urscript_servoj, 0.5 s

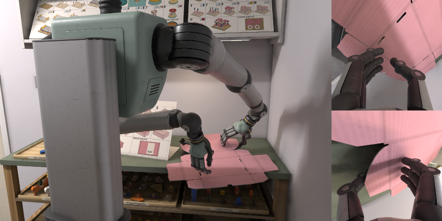R joints 74 17 -134 19 -18 66 18, 704 -246 44, 2 57 -82, -52 71 48, 64, tips 0 -42 145, 23 40 147, 0 40 147, -23 40 147. L joints 26 -5 -71 90 -37 -87 -92, 392 -205 45, 42 -15 -89, 83 -34 45, 13, tips 0 17 145, 23 -15 147, 0 -15 147, -23 -15 146. Torso joints 859. Base. Camera -631 -469 508, 90 39 -21, 40 -92 -2
servoj([1.2885, 0.3043, -2.3472, 0.3377, -0.3118, 1.1479, 0.3228]) # right
rq_move(126) # right
set_thumb([0.000, -0.042, 0.145]) # right
set_index([0.023, 0.040, 0.147]) # right
set_middle([0.000, 0.040, 0.147]) # right
set_ring([-0.023, 0.040, 0.147]) # right
servoj([0.4592, -0.0956, -1.2353, 1.5748, -0.6495, -1.5129, -1.6101]) # left
rq_move(228) # left
set_thumb([0.000, 0.017, 0.145]) # left
set_index([0.023, -0.015, 0.147]) # left
set_middle([0.000, -0.015, 0.147]) # left
set_ring([-0.023, -0.015, 0.146]) # left
set_torso([0.859])
set_base([0.000, 0.000, 0.0000])

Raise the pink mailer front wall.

servoj([1.2917, 0.3065, -2.3453, 0.3454, -0.3165, 1.1429, 0.3186]) # right
rq_move(125) # right
set_index([0.023, 0.040, 0.146]) # right
set_middle([0.000, 0.039, 0.147]) # right
set_ring([-0.023, 0.039, 0.147]) # right
servoj([0.7477, -0.1765, -1.5432, 1.3161, -0.3531, -1.4167, -1.3170]) # left
rq_move(227) # left
set_ring([-0.023, -0.016, 0.146]) # left
set_base([0.000, 0.000, -0.0003])
